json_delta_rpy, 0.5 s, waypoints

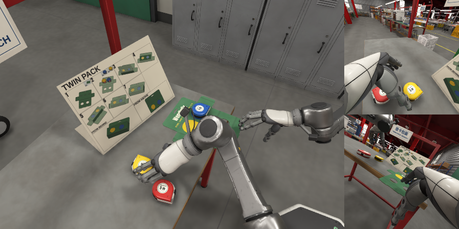R 509 -138 875, 45 21 -87, 87 11 47, 104, tips 9 -11 133, 25 108 136, 7 112 136, -11 113 131. L 795 172 967, 60 -17 -78, -25 -97 1, 104, tips 9 10 133, 25 -112 135, 6 -113 135, -11 -113 131. Base. Camera 583 493 1618, 26 -60 -75, -92 -40 0

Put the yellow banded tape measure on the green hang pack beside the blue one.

{"right": {"position": {"x": -46.5, "y": 10.6, "z": -15.6}, "rotation": {"roll": -6.9, "pitch": -2.9, "yaw": 8.7}, "grip": 0.99, "thumb": {"thumb_x": 0.4, "thumb_y": 0.6, "thumb_z": 1.0}, "index": {"index_x": 0.3, "index_y": 4.2, "index_z": -1.5}, "middle": {"middle_x": 0.0, "middle_y": -0.4, "middle_z": 0.0}, "ring": {"ring_x": 0.2, "ring_y": -0.6, "ring_z": 0.0}}, "left": {"position": {"x": 7.0, "y": 0.2, "z": -14.4}, "rotation": {"roll": 0.6, "pitch": 0.7, "yaw": 2.8}, "thumb": {"thumb_x": 0.0, "thumb_y": -0.1, "thumb_z": 0.0}, "index": {"index_x": 0.0, "index_y": -0.1, "index_z": 0.0}, "middle": {"middle_x": 0.0, "middle_y": 0.1, "middle_z": 0.0}}, "base": {"forward": -0.2, "left": -0.2, "turn_left": 0.0}}
